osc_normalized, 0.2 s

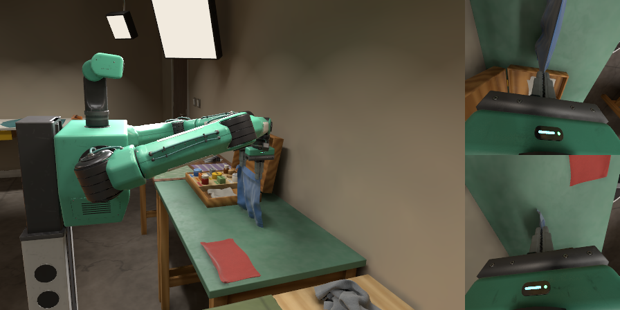R 658 51 235, 0 0 -100, -100 -3 0, 3. L 655 246 235, 0 0 -100, -100 -4 0, 3. Base. Camera 150 -1209 648, 29 93 -24, 96 -29 3

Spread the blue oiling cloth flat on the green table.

[-0.107, -0.001, -0.059, 0.000, 0.000, 0.000, 0.91, -0.107, -0.002, -0.059, 0.000, 0.000, 0.000, 0.91, 0.000, 0.000, 0.000]
